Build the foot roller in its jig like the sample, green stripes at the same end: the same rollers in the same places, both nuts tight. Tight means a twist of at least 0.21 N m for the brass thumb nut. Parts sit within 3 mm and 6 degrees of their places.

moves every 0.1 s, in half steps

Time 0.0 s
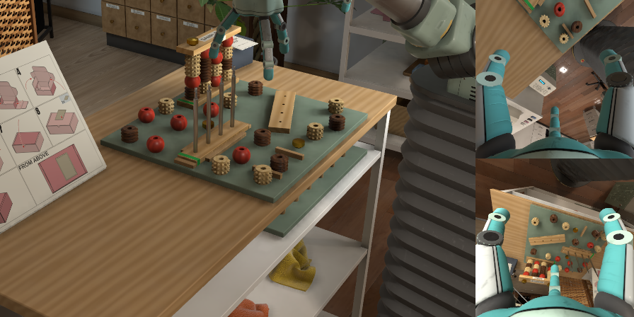C528 R585626660500600500429500430142t500418647i571541647m429541647e633587707 L513630591500600500571500570142t500582647i571459647m429459647e529559523

R504498500 L504496500
B501501503
B502502510
R502498499 L502498499 B504505520
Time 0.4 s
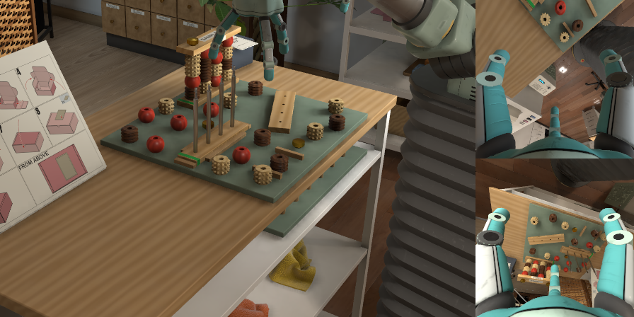C528 R584626659500600500430500429142t500418647i571541647m429541647e631587707 L513629589500600500570500571142t500582647i571459647m429459647e530558522

B505508530
B507511540
B509513550
B511515558
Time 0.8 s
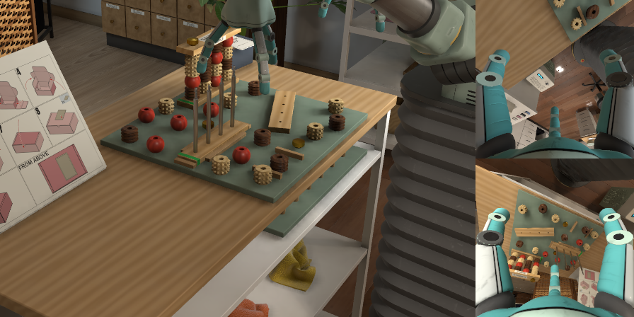C528 R569626649500600500440500420142t500418647i571541647m429541647e612587704 L507630571500600500560500580142t500582647i571459647m429459647e532559508

B511516565
B512518571
B513520577
B514521580
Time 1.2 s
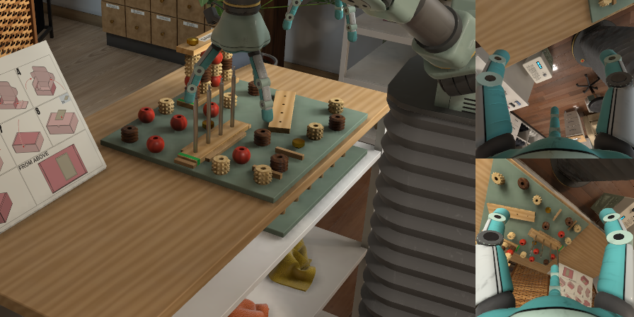C528 R548626630500600500458500409142t500418647i571541647m429541647e580587693 L504630540500600500542500591142t500582647i571459647m429459647e541559485

B514521583
B514522584
B514522584
B514522582
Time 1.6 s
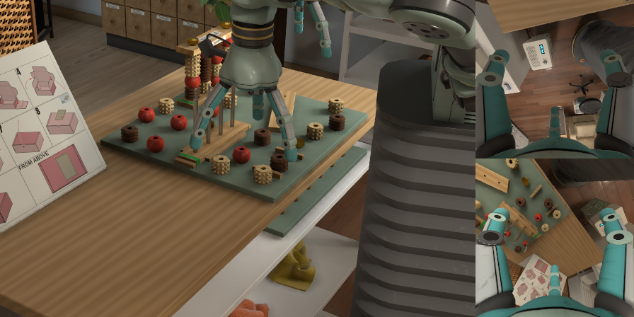C528 R529626602500600500481500402142t500418647i571541647m429541647e546587671 L508630504500600500519500598142t500582647i571459647m429459647e558559460

B514520580
B513519576
B512518570
B511517563
